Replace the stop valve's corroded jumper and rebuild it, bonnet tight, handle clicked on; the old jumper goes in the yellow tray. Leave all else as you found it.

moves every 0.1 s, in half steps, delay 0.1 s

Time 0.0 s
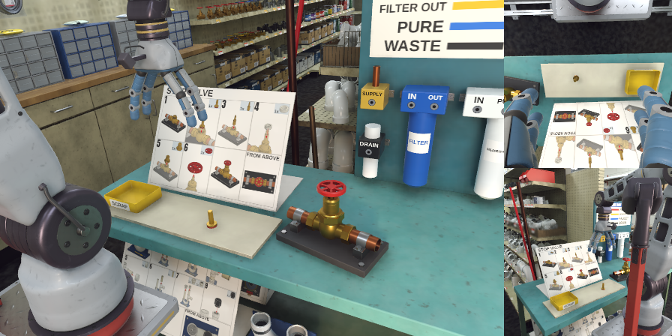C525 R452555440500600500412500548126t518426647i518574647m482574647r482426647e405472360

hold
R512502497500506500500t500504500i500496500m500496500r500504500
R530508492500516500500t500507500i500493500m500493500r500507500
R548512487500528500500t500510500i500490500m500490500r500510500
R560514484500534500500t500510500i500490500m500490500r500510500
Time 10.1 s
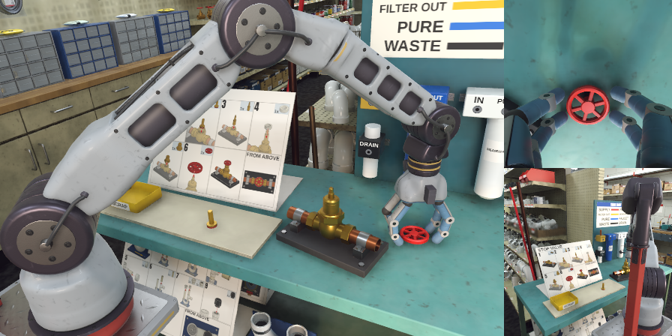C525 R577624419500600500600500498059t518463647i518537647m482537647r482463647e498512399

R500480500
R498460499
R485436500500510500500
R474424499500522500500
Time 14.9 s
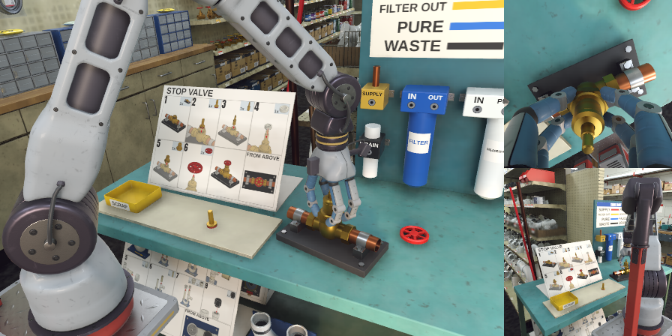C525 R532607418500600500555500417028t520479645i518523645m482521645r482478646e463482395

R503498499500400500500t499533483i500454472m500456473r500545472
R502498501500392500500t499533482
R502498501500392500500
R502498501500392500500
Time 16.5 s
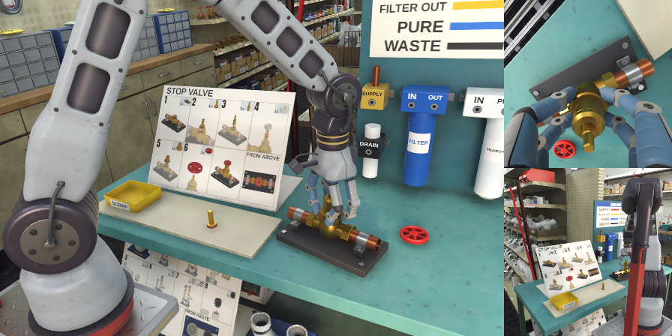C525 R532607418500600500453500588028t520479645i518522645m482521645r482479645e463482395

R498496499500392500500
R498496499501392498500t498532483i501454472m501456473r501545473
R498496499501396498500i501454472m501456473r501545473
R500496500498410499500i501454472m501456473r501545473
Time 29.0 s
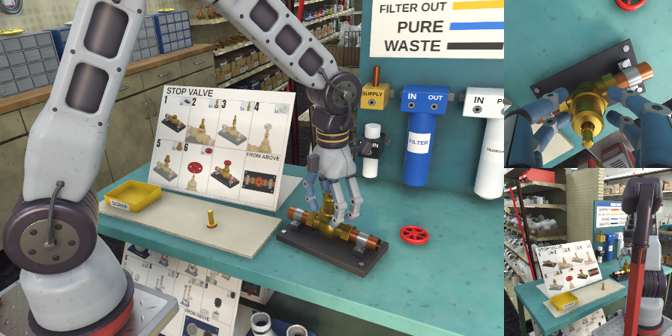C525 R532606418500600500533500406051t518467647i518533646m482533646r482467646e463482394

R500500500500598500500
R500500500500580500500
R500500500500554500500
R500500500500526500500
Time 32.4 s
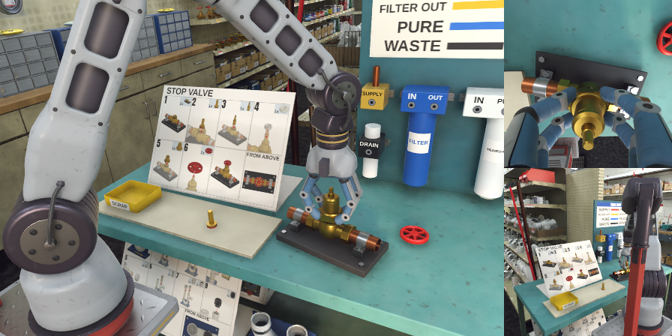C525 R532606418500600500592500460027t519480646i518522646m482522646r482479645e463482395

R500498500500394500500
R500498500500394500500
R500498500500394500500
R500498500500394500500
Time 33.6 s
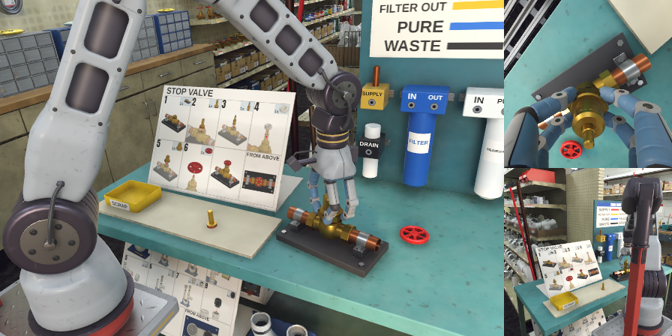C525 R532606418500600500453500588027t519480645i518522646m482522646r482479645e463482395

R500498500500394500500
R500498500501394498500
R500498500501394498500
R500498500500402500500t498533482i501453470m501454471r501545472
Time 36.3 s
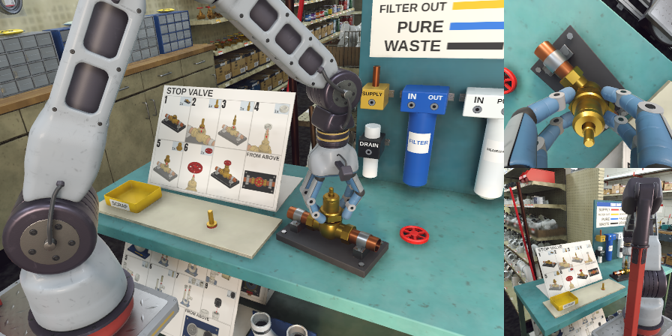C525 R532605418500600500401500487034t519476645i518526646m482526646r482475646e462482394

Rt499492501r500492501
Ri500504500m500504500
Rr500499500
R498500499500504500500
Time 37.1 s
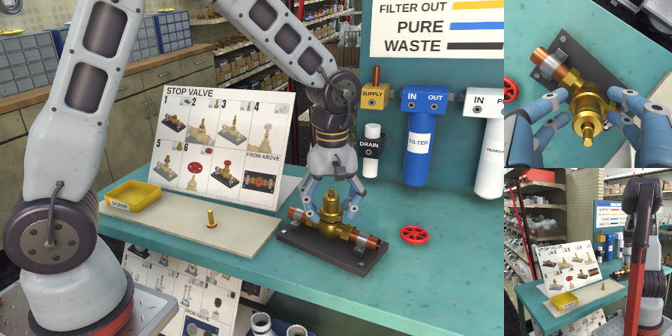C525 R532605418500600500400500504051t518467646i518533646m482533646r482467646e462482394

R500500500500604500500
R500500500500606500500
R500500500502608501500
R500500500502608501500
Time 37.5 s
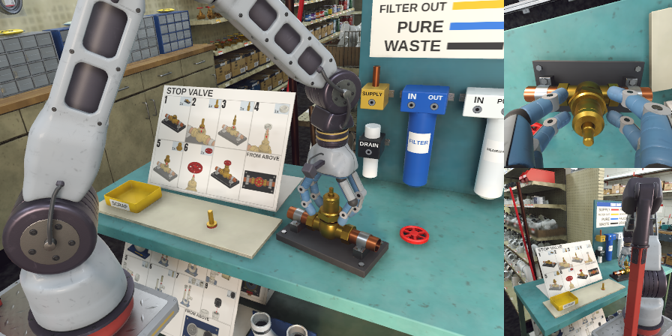C525 R532605418500600500437500578051t518467646i518533646m482533646r482467646e462482394

R500500500500606500500
R500500500500606500500
R500500500500606500500
R500500500500606500500
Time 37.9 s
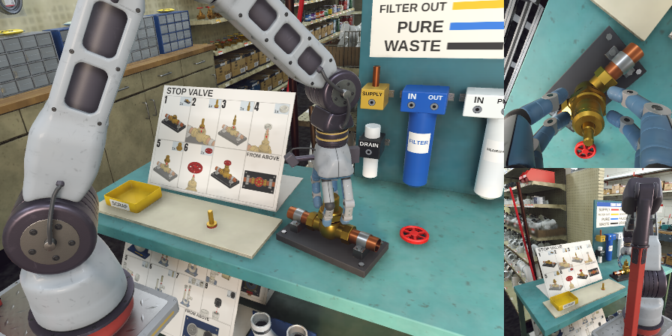C525 R532605418500600500512500599051t518467646i518533646m482533646r482467646e462482394

R500500500502608501500
R500500500502608501500
R500500500500606500500
R500500500500606500500
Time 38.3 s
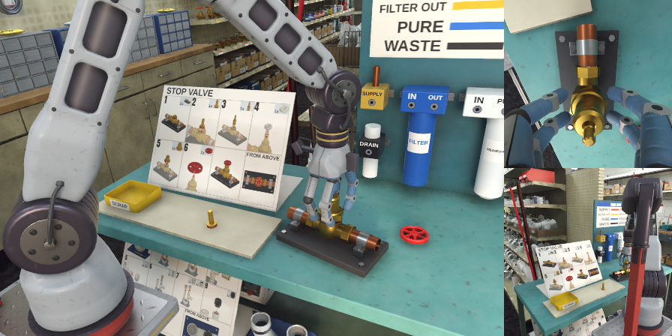C525 R532605418500600500579500561051t518467646i518533646m482533646r482467646e462482394

R500500500500608500500
R500500500500608500500
R500500500500606500500
R500500500502606501500
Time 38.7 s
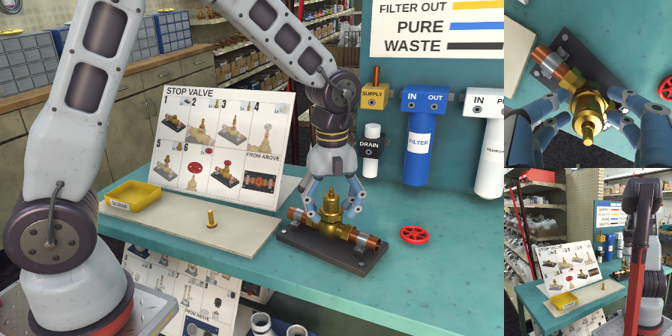C525 R532605418500600500600500496051t518467646i518533646m482533646r482467646e462482394

R500500500502606501500
R500500500500606500500
R500498500500606500500
R500498500500608500500
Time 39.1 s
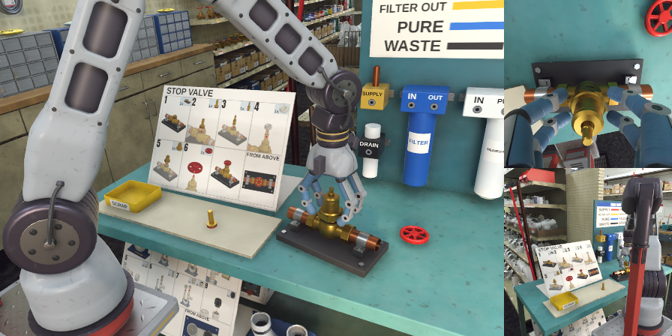C525 R532605418500600500567500426051t518467646i518533646m482533646r482467646e462482394

R500500500500608500500
R500500500500604500500
R500500500500590500500
R500500500500570500500
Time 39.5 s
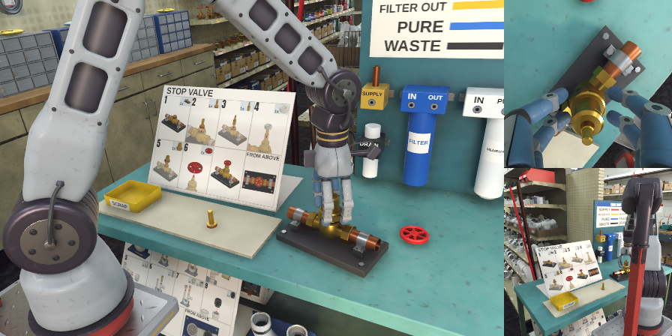C525 R532605418500600500494500400051t518467646i518533646m482533646r482467646e462482394

R500500500500540500500
R500500500
hold
hold
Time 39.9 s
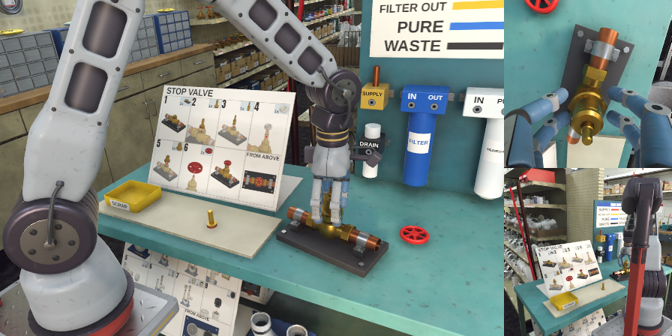C525 R532605418500600500462500408051t518467646i518533646m482533646r482467646e462482394

hold
hold
R500502500
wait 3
Rt500503500i500497500m500497500r500503500
Rt500507500i500493500m500494500r500506500
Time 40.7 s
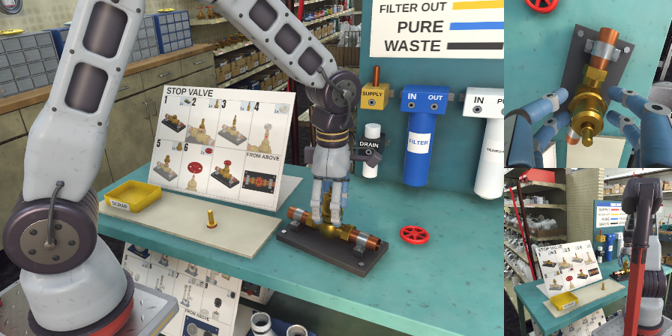C525 R532605418500600500462500407050t518467646i518533646m482533646r482467646e462482394

Rt500510500i500490500m500490500r500510500
Rt500511500i500489500m500489500r500511500
Rt500503499i500495499m500495499r500505499
Rt500514495i500480493m500480493r500520493
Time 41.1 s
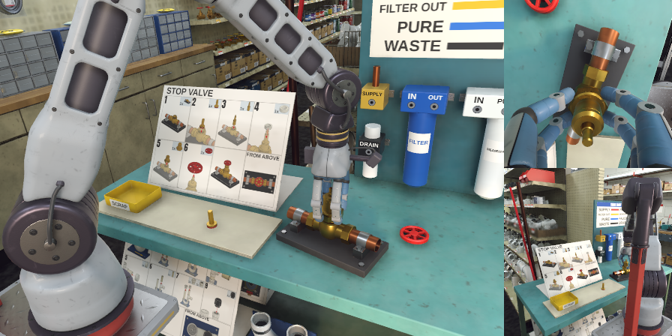C525 R532605418500600500462500407032t518476647i518524647m482524646r482476647e462482394

Rt500527487i500463481m500463481r500538481
Rt500535481i500454471m500454472r500547471
R500498500500486500500t500533482i500455472m500456473r500545472
R500498500500460500500t500532483i500456473m500457474
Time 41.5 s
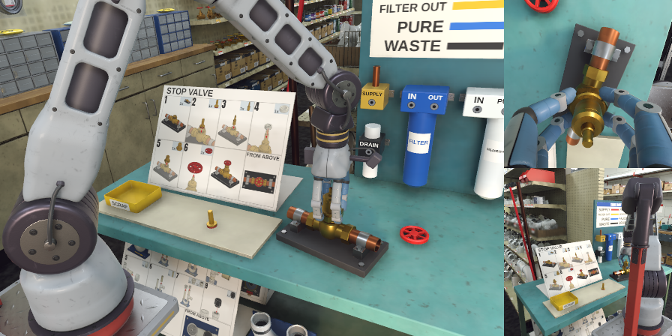C525 R532606418500600500466500406027t519479645i518522645m482522645r482478645e462482394

R500498500500432500500
R500498500500412500500
R500498500500402500500
R500498500500398500500
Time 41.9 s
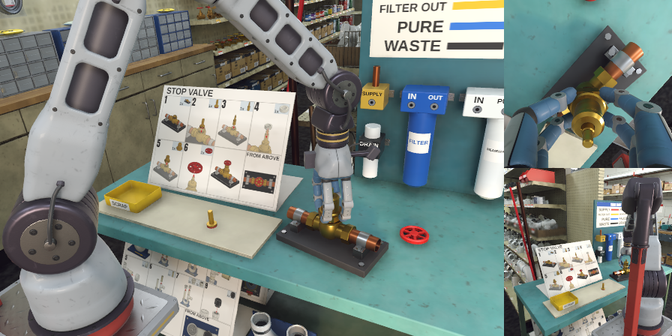C525 R532606418500600500516500401027t519479645i518522645m482522645r482478645e462482395

R500498500500398500500
R500498500500398500500
R500498500500396500500
R500498500500396500500
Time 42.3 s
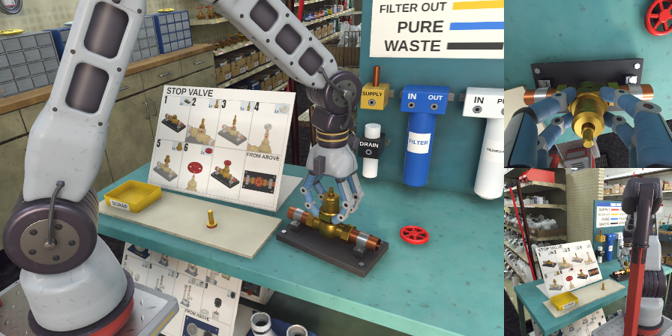C525 R532606418500600500580500440027t519479645i518522645m482522645r482478645e462482395

R500498500500398500500
R500498500500398500500
R500498500500398500500
R500498500500398500500
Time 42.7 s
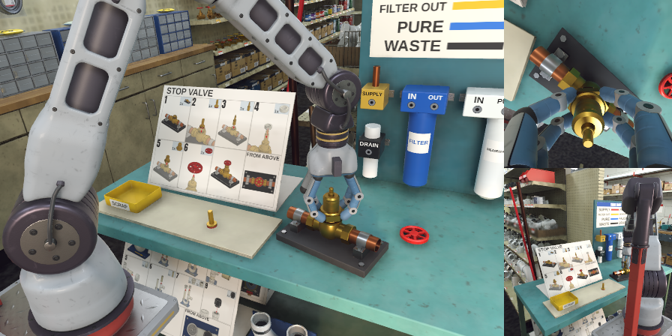C525 R532606418500600500599500512027t519479645i518522645m482522645r482478645e462482395

R500498500500398500500
R500498500500396500500
R500498500500396500500
R500498500500398500500
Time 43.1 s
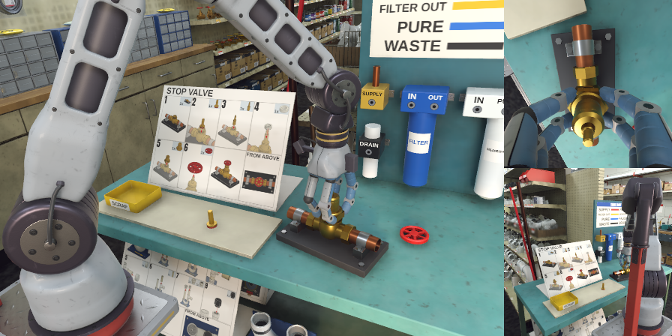C525 R532606418500600500563500577027t519479645i518522645m482522645r482478645e462482394

R500498500500398500500
R500498500500398500500
R500498500500398500500
R500498500500398500500
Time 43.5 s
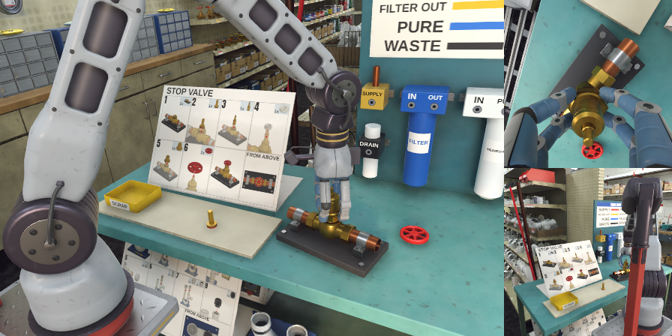C525 R532605418500600500483500599027t519479645i518522645m482522645r482478645e462482394

R500498500498396499500
R500498500498396499500
R500498500500398500500
R500498500500398500500
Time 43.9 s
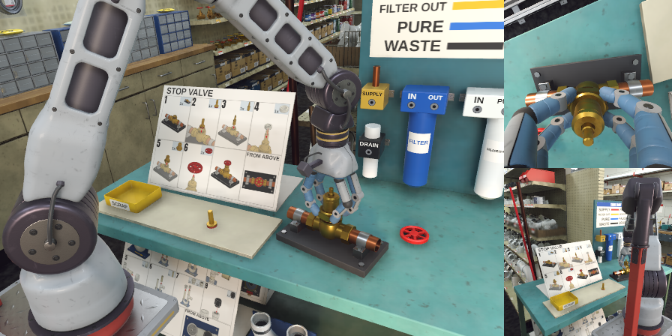C525 R532605418500600500420500559027t519479645i518522645m482522645r482478645e462482394

R500498500500408500500
R500498500500426500500i501455473m501457474r501544473
R500498500500446500500t499531485i501455473m501457474r501544473
R500498500501460498500i501455473m501457474r501544473
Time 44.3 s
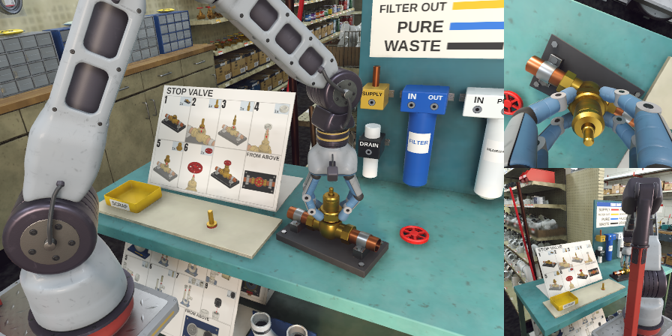C525 R532605418499600500400500507027t519479645i518522645m482522645r482478645e462482394

R500496500501476498500i501455473m501457474r501544473
R500492500500490500500i501455473m501456474r501544473
R500490500i501455473m501456474r501544473
Ri501455473m501457474r501544473
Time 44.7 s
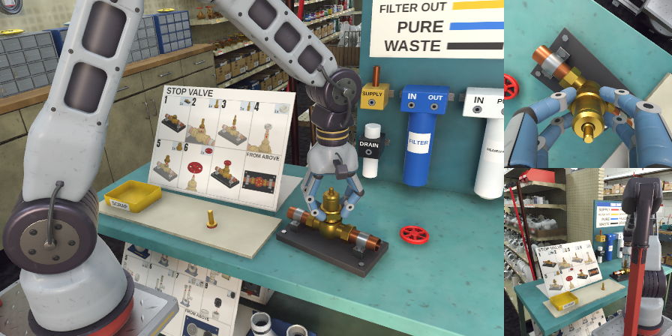C525 R532604418500600500400500496027t519479645i518522645m482522645r482478645e462482394

Ri501455473m501457474r501544473
R500498500i501455473m502457474r501544473
Ri502455473m502456474r502544473
R500492500i502455473m502456474r502544473
R500482500i502455473m502456474r502544473
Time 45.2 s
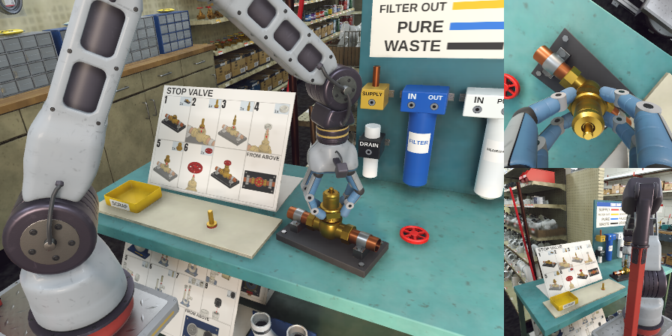C525 R532604418500600500400500496027t519479645i518522645m482522645r482478645e461481394

R500466500i502455473m502457474r502544473
R500452500i502455473m502457474r502544473
R500444500i502455473m502457474r502544473
R500444500i502455473m502456474r502544473
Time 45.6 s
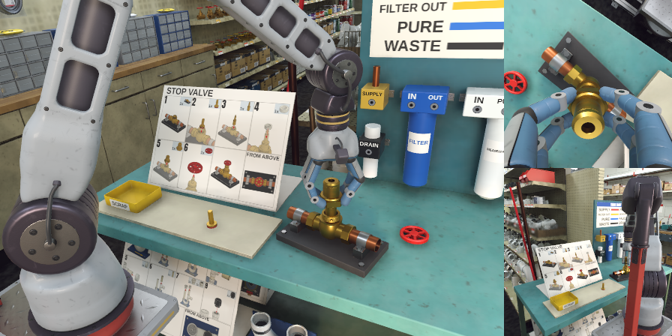C525 R532594418500600500400500496027t519479645i518522645m482522645r482478645e456479392

R498454499i502455473m502456474r502544473
R498470499i502455473m502456474r502544473
R500484500i502455473m502457474r502544473
Ri502455472m502456473r502544472
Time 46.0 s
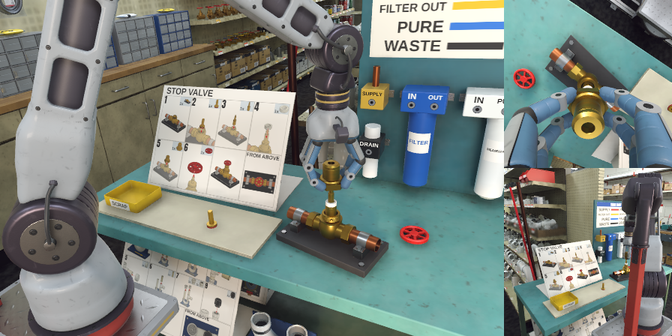C525 R532587418500600500400500496027t519479645i518522645m482522645r482478645e453478391

Ri502455473m502456474r502544473
Ri502455473m502457474r502544473
R500498500i502455473m502457474r502544473
R502486501i502455473m502456474r502544473
R502468501i502455473m502456474r502544473
R515458511i502455472m502456473r502544472
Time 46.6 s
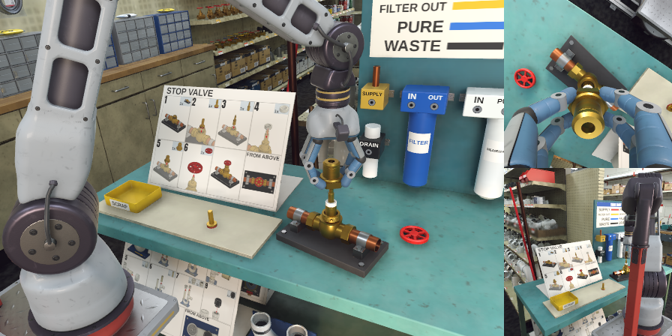C525 R532585418500600500400500496027t519479645i518522645m482522645r482478645e452477391

R537462530i502455472m502456473r502544472
R554494545i502455473m502456474r502544473
R560538550i502455473m502456474r502544473
R562570551i502455473m502456474r502544473
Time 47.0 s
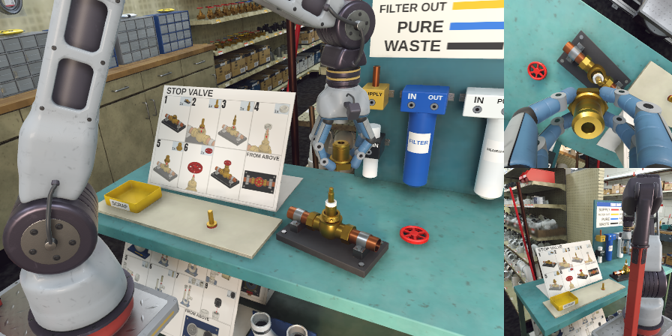C525 R539580423500600500400500496027t519479645i518522645m482522645r482478645e457479394

R561580548i502455472m502456473r502544472
R553588542i502455472m502456473r502544472
R540598532i502455473m502456474r502544473
R527600522t498530485i502455473m502456474r502544473
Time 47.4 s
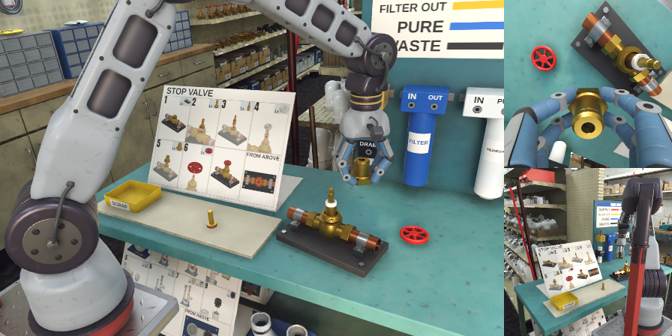C525 R552597433499600500400499496027t519479645i518522645m482522645r482478645e473490402

R516596512i502455473m503456474r502544473
R508580506i503455473m503456474r503544473
R503560504i503456473m503456474r503544473
R500540500i503456473m503456474r503544473
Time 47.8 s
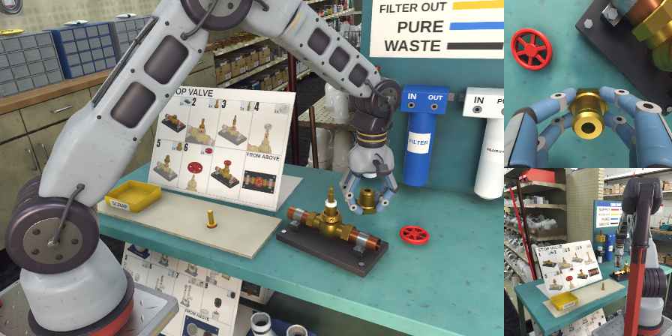C525 R556617437499600500400499496027t518479645i518522645m482522645r482478645e484500407

R498528499i503456473m503456474r503544473
R500518500t500531485i503456473m503456474r503544473
R500508500i503456473m503456474r503544473
Ri503455473m503456474r503544473
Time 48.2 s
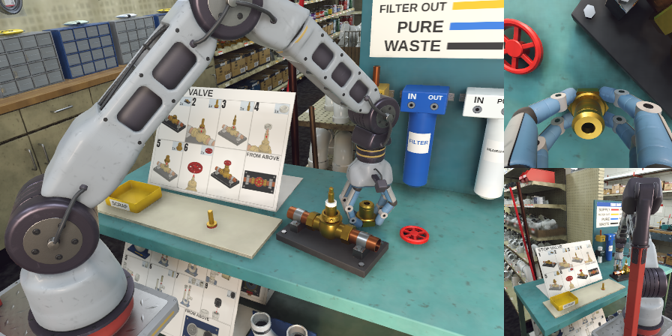C525 R556624437500600500400500496027t518479645i518522645m482522645r482478645e486503408

Ri503455472m503456473r503544472
Ri503455472m503456473r503544472
Rt499516494i502475490m502475490r502525490
Rt500501500i500499500m500499500r500501500
Rt500499500i500500501m500500501r500500501
Ri500501500m500501500r500500499
R500500500t500500499r500500499
Rt500500499i500500499m500500499r500500499
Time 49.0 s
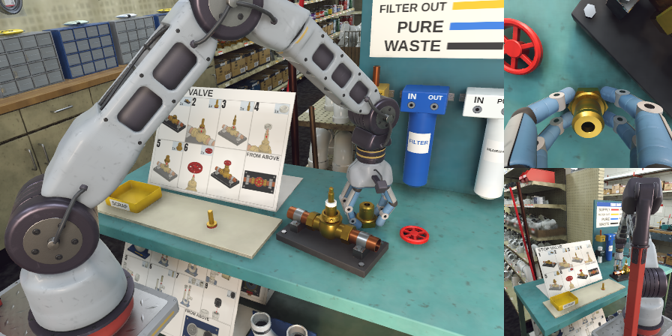C525 R556624437500600500400500496032t519476646i518524646m482524646r482476646e486503408

Rt500498499i500502499m500502499r500499499
Rt500498500r500499500
R500490500r500499500
R500472500
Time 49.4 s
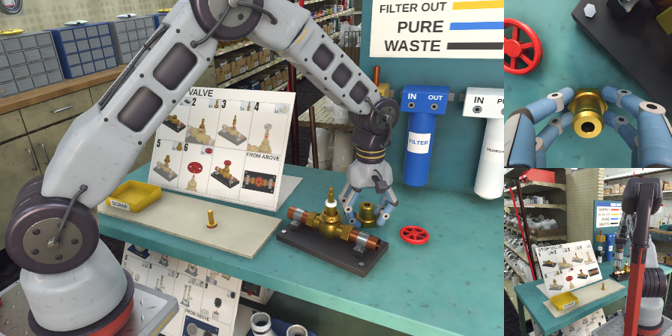C525 R556624437500600500400500496036t519474645i518526645m482526645r482474645e486502408

R500454500
R500442500t500499501i500502501m500501501r500498501
R496432498t500498501m500502501
R493424497i500502501r500497501
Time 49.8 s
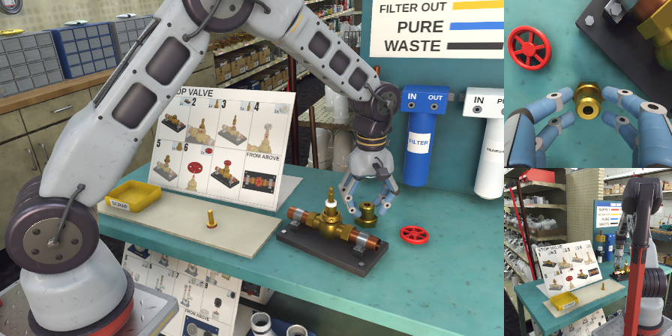C525 R556615437500600500400500496037t519474645i518526645m482526645r482474645e483499407

R483416490500502500500
R469414481500504500500t500499501m500501501
R453420469500506500500
R438430462499508502500
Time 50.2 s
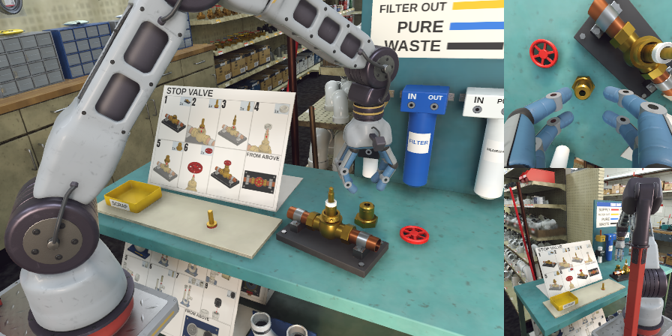C525 R551596434501600500400501498041t519472647i518528646m482528646r482471646e470488401

R432440457499508502500
R426452455499508502500
R436484461500508500500
R460532477
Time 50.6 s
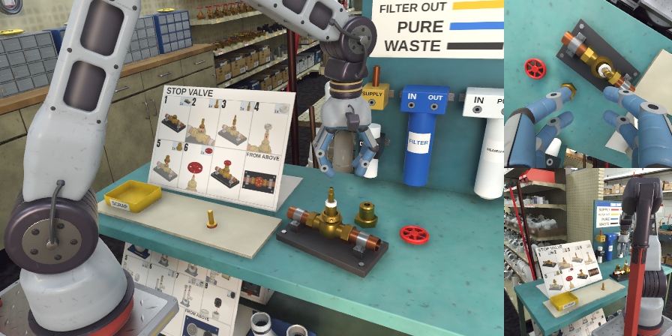C525 R536584425501600500400501504041t519471647i518528646m482529647r482471646e455478394

R483556490499502502500
R495550496
R501534498
R500526500
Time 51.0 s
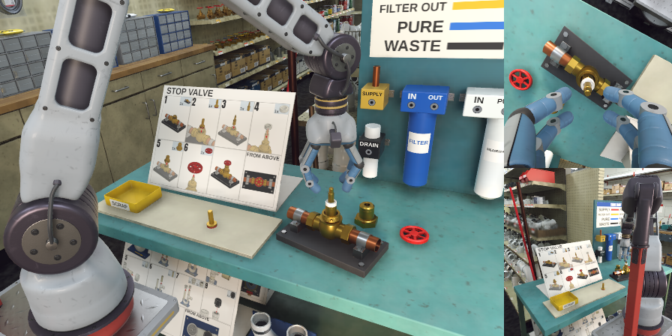C525 R533593423500600500400500506041t519471647i518528646m482529647r482471646e456479394

R500516500
hold
hold
hold
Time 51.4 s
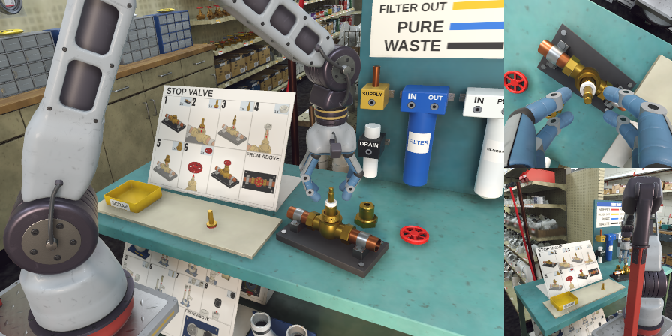C525 R533596423500600500400500506041t519471647i518528646m482529647r482471646e458480395

Rt500504500i500497501m500496500r500503501
Rt500506500i500496501m500495500r500504501
Rt500506500i500496500m500495500r500505500
Rt500506500i500494500m500494500r500506500
Rt500506500i500494500m500495500r500506500
R501500498t500506500m500495500r500506500
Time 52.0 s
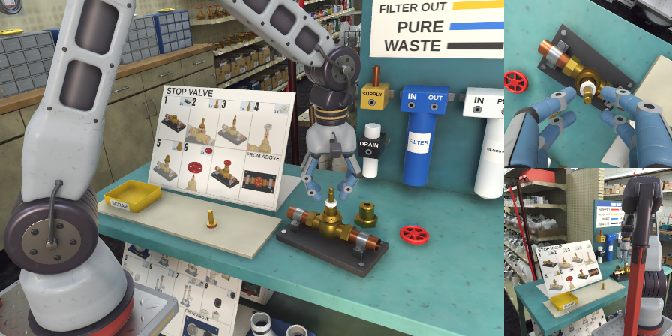C525 R533596423500600500400500506030t519478647i518524647m482523647r482476647e458480395

Rt500506500i500495500m500494500r500506500
Rt500506500i500494500m500494500r500506500
Rt500506500i500494500m500494500r500506500
Rt500506500i500494500m500494500r500506500
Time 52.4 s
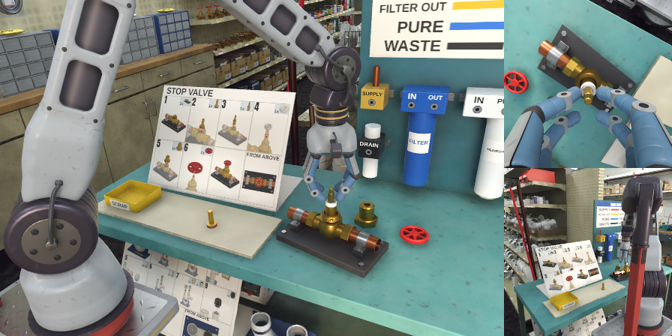C525 R533596422500600500400500506015t519486647i518517647m482516647r482484647e458480395

Rt500506500i500494500m500494500r500506500
Rt500501500i500499500m500494500r500506500
Ri500499499m500494499r500506499
Rm500494500r500506500
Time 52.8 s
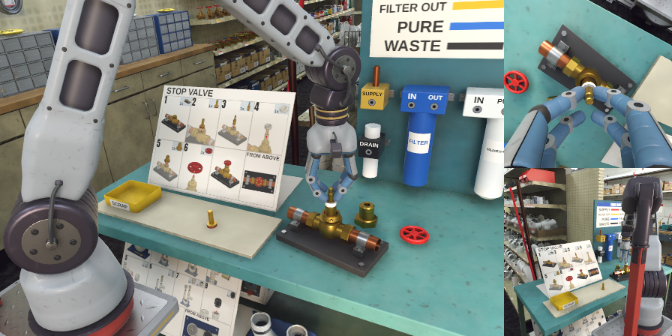C525 R533596422500600500400500506009t519490648i518514648m482510647r482489647e458480395

Rt500507497i500491497m500495497r500506497
Rt500514494i500482493m500486493r500514493
Rt500520490i500473487m500478486r500522486
Rt500521489i500472485m500477486r500523486
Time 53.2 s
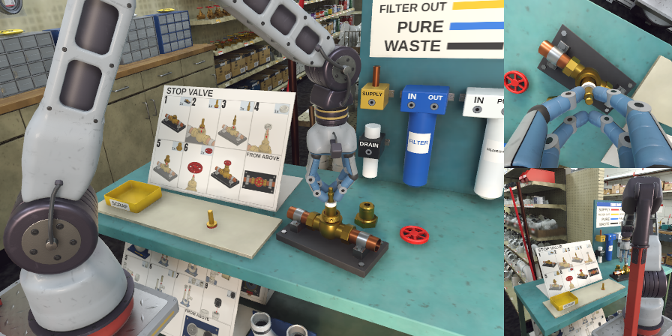C525 R533596422500600500400500506007t519490647i518513647m482506646r482494646e458480395

Rt500520490i500472486m500478487
hold
R500494500
R500484500
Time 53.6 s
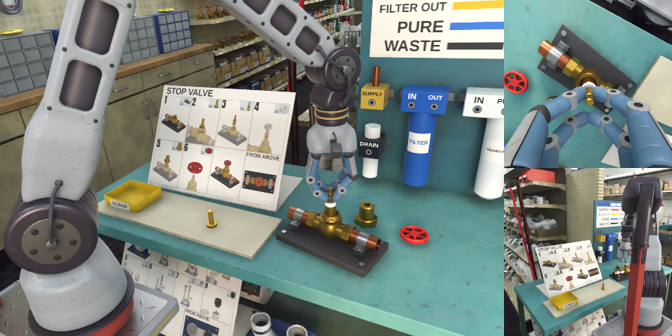C525 R533596422500600500400500506006t519491647i518513647m482505645r482495645e458480395

R500470500
R500456500
R500454500
R500466500
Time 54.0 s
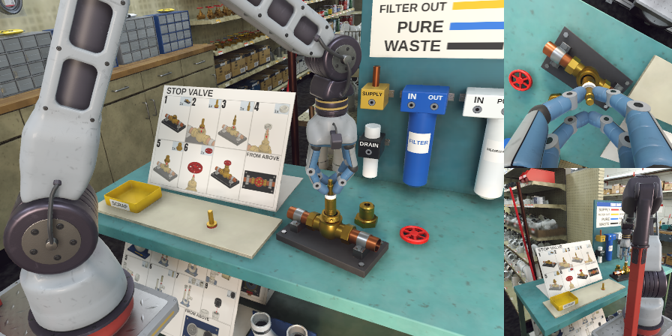C525 R533591422500600500400500506006t519492647i518513647m482505645r482495645e456479394

R500480500
hold
R500498500
hold
